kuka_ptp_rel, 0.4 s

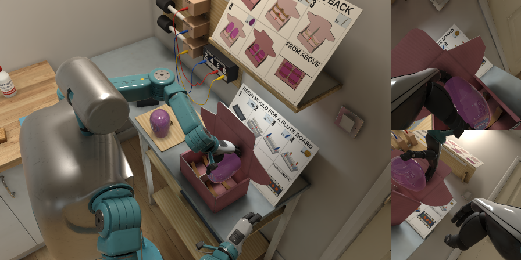R joints -19 48 3 121 11 -1 33, 466 -299 135, 72 27 -64, 61 22 77, 32, tips 15 23 124, 21 70 125, 4 70 125. L joints 94 -1 -92 93 50 -96 101, 480 -72 184, 0 0 -100, -99 -15 0, 96, tips 15 19 119, 21 -115 118, 4 -107 124. Torso joints 307. Base. Camera 43 -693 1204, 31 59 -74, 90 -44 2

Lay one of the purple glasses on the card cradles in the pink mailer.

R: PTP_REL {A1 -0.05, A2 0.02, A3 0.05, A4 -0.01, A5 0.02, A6 0.06, A7 0.01}
R: GRIP(32.3)
L: PTP_REL {A1 -3.74, A2 1.40, A3 -3.35, A4 0.81, A5 -4.38, A6 5.00, A7 -1.67}
